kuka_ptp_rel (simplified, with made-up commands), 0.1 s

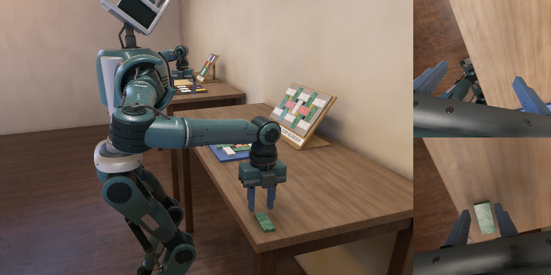R joints 110 105 -118 107 -97 83 -82, 293 -534 38, 0 0 -100, 100 -8 0, 41. L joints 127 99 -115 127 -87 103 -91, 293 411 152, 0 0 -100, 86 -50 0, 110. Torso joints 401. Base. Camera -15 -1125 485, 25 90 -36, 96 -28 -3

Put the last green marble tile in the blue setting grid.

; hold
